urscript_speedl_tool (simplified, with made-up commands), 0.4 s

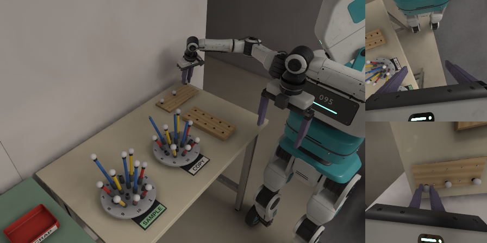R 16 912 1421, -13 98 18, -83 -1 -55, 23. L 305 632 682, 0 100 0, 66 0 -75, 128. Base. Camera 988, 0 65 76, 100 0 0

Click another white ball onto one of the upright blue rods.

right: speedl(in_tool([0.157, 0.115, -0.107, -0.09, -0.06, -0.24]), a=5)
right: rq_move(255)
left: speedl(in_tool([0.000, 0.000, 0.000, 0.00, 0.00, 0.00]), a=5)
left: rq_move(0)
set_base([0.000, 0.000, 0.000])
